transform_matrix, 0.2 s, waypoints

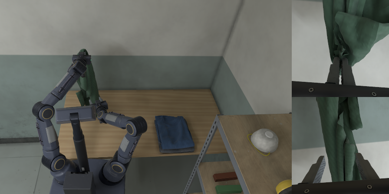R 467 -6 388, 89 38 -24, -39 92 -2, 60. L 624 70 662, 97 5 -22, -5 100 0, 4. Base. Camera -730 -224 1603, 71 -8 -70, -3 -100 8
right matrix: -0.218 -0.394 0.893 0.467 -0.111 0.919 0.378 -0.006 -0.970 -0.016 -0.244 0.388; gripper: 0.060
left matrix: -0.221 -0.048 0.974 0.624 -0.008 0.999 0.048 0.070 -0.975 0.003 -0.221 0.662; gripper: 0.004
base: 0.000 0.000 0.000

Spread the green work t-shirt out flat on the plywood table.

right matrix: -0.191 -0.312 0.931 0.477 -0.069 0.950 0.304 0.024 -0.979 -0.007 -0.203 0.385
left matrix: -0.219 -0.049 0.975 0.624 -0.008 0.999 0.048 0.070 -0.976 0.003 -0.219 0.662; gripper: 0.000
